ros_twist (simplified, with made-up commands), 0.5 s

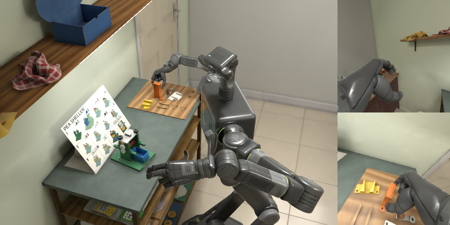R 202 -746 108, 23 25 -94, 74 -68 0, 37, tips 15 11 124, 15 82 125, 6 44 75, -10 40 66, -21 39 60. L 333 418 509, 61 -45 -66, -80 -35 -50, 61, tips 15 -8 124, 24 -85 125, 6 -85 125, -10 -40 66, -21 -39 59. Base. Camera 406 1268 1382, -11 -80 -59, -99 16 -3

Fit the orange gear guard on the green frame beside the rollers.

right_twist: {linear: {x: 0.004, y: 0.005, z: -0.062}, angular: {x: 0.00, y: 0.00, z: 0.00}}
right_gripper: {position: 0.037}
right_thumb: {thumb_x: 0.000, thumb_y: 0.000, thumb_z: 0.000}
right_index: {index_x: 0.000, index_y: 0.000, index_z: 0.000}
right_middle: {middle_x: 0.000, middle_y: 0.000, middle_z: 0.000}
right_ring: {ring_x: 0.000, ring_y: 0.000, ring_z: 0.000}
right_little: {little_x: 0.000, little_y: 0.000, little_z: 0.000}
left_twist: {linear: {x: 0.000, y: 0.000, z: 0.000}, angular: {x: 0.00, y: 0.00, z: 0.00}}
left_gripper: {position: 0.062}
left_thumb: {thumb_x: 0.000, thumb_y: 0.000, thumb_z: 0.000}
left_index: {index_x: 0.000, index_y: 0.000, index_z: 0.000}
left_middle: {middle_x: 0.000, middle_y: 0.000, middle_z: 0.000}
left_ring: {ring_x: 0.000, ring_y: 0.000, ring_z: 0.000}
left_little: {little_x: 0.000, little_y: 0.000, little_z: 0.000}
cmd_vel: {linear: {x: 0.000, y: 0.000}, angular: {z: 0.000}}
